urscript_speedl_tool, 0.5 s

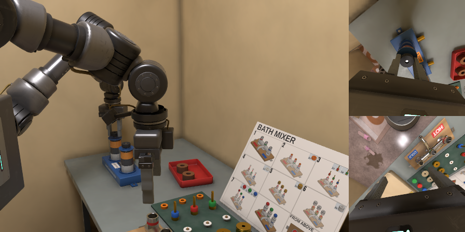R -51 326 663, 0 100 0, 7 0 100, 110. L -258 473 1425, 0 100 0, 97 0 -25, 33. Base. Camera 623, -1 27 96, 100 2 0

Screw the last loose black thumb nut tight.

speedl(in_tool([0.000, 0.000, 0.000, 0.00, 0.00, 0.00]), a=5) # right
rq_move(0) # right
speedl(in_tool([0.001, 0.001, 0.000, 0.01, -0.01, 2.09]), a=5) # left
rq_move(190) # left
set_base([0.000, 0.000, 0.000])
